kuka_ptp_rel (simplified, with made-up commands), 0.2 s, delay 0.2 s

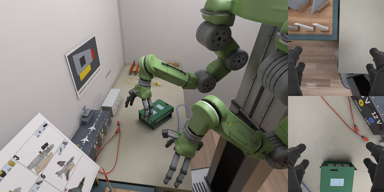R joints 0 -48 83 85 53 -133 102, 427 -177 177, 25 8 -96, 62 -78 10, 118, tips 18 -67 147, 18 67 147, -18 67 147, -18 -67 147. L joints -10 -50 55 124 55 -141 137, 346 152 187, 34 -6 -94, -29 -96 -5, 126, tips 18 74 147, 18 -74 147, -18 -74 147, -18 74 147. Torso joints 743. Base. Camera 489 499 732, -12 -82 -57, -99 16 -3

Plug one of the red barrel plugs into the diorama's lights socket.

R: PTP_REL {A1 -0.24, A2 5.84, A3 -2.75, A4 -5.36, A5 -1.21, A6 0.97, A7 -3.88}
R: GRIP(90.0)
R: SET_thumb({thumb_x 0.0, thumb_y 2.5, thumb_z 0.8})
R: SET_index({index_x 0.0, index_y -7.9, index_z 0.8})
R: SET_middle({middle_x 0.0, middle_y -7.9, middle_z 0.8})
R: SET_ring({ring_x 0.0, ring_y 7.9, ring_z 0.8})
